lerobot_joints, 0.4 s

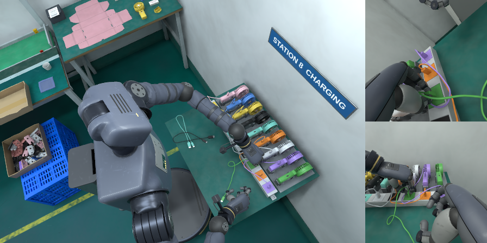R joints -2 60 -47 126 -10 -26 105, 378 -130 122, 13 67 -74, 99 -7 11, 14, tips 17 27 106, 17 68 108, 6 44 74, -10 41 66, -22 39 60. L joints 41 24 -71 89 46 -42 -14, 506 -21 60, 18 -2 -98, -35 93 -9, 0, tips 13 -41 123, 16 -56 125, 7 -45 63, -10 -43 56, -22 -42 51. Torso joints 814. Base. Camera 234 -307 1224, -1 47 -88, 96 -25 -14
{"right_j1.pos": -2.4, "right_j2.pos": 59.7, "right_j3.pos": -47.3, "right_j4.pos": 125.8, "right_j5.pos": -9.7, "right_j6.pos": -26.1, "right_j7.pos": 104.6, "right_grip.pos": 15, "right_thumb_x.pos": 16.9, "right_thumb_y.pos": 26.6, "right_thumb_z.pos": 106.5, "right_index_x.pos": 17.3, "right_index_y.pos": 67.5, "right_index_z.pos": 107.9, "right_middle_x.pos": 6.2, "right_middle_y.pos": 43.7, "right_middle_z.pos": 73.9, "right_ring_x.pos": -9.9, "right_ring_y.pos": 40.7, "right_ring_z.pos": 65.6, "right_little_x.pos": -21.8, "right_little_y.pos": 38.9, "right_little_z.pos": 59.7, "left_j1.pos": 40.9, "left_j2.pos": 24.1, "left_j3.pos": -70.6, "left_j4.pos": 88.7, "left_j5.pos": 46.3, "left_j6.pos": -42.1, "left_j7.pos": -13.6, "left_grip.pos": 0, "left_thumb_x.pos": 13.4, "left_thumb_y.pos": -40.5, "left_thumb_z.pos": 123.4, "left_index_x.pos": 16.5, "left_index_y.pos": -56.3, "left_index_z.pos": 125.3, "left_middle_x.pos": 6.5, "left_middle_y.pos": -44.7, "left_middle_z.pos": 63.0, "left_ring_x.pos": -10.3, "left_ring_y.pos": -43.0, "left_ring_z.pos": 55.9, "left_little_x.pos": -22.2, "left_little_y.pos": -42.1, "left_little_z.pos": 51.1, "t1.pos": 814.0, "forward.pos": 0.0, "left.pos": 0.0, "turn_left.pos": 0.0}

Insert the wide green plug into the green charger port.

{"right_j1.pos": -18.1, "right_j2.pos": 51.1, "right_j3.pos": -36.9, "right_j4.pos": 125.9, "right_j5.pos": -30.3, "right_j6.pos": -27.5, "right_j7.pos": 108.7, "right_grip.pos": 12, "right_thumb_x.pos": 16.9, "right_thumb_y.pos": 27.7, "right_thumb_z.pos": 106.3, "right_index_x.pos": 17.3, "right_index_y.pos": 66.3, "right_index_z.pos": 107.6, "right_middle_x.pos": 6.2, "right_middle_y.pos": 43.7, "right_middle_z.pos": 74.9, "right_ring_x.pos": -9.9, "right_ring_y.pos": 39.7, "right_ring_z.pos": 65.6, "right_little_x.pos": -21.2, "right_little_y.pos": 39.4, "right_little_z.pos": 59.5, "left_j1.pos": 41.4, "left_j2.pos": 23.6, "left_j3.pos": -70.6, "left_j4.pos": 88.8, "left_j5.pos": 46.1, "left_j6.pos": -43.6, "left_j7.pos": -13.0, "left_grip.pos": 0, "left_thumb_x.pos": 15.5, "left_thumb_y.pos": -37.3, "left_thumb_z.pos": 123.4, "left_index_x.pos": 16.4, "left_index_y.pos": -57.1, "left_index_z.pos": 124.3, "left_middle_x.pos": 6.5, "left_middle_y.pos": -44.7, "left_middle_z.pos": 69.2, "left_ring_x.pos": -10.2, "left_ring_y.pos": -40.0, "left_ring_z.pos": 62.2, "left_little_x.pos": -21.2, "left_little_y.pos": -40.1, "left_little_z.pos": 57.1, "t1.pos": 813.6, "forward.pos": 0.0, "left.pos": 0.0, "turn_left.pos": 0.0}
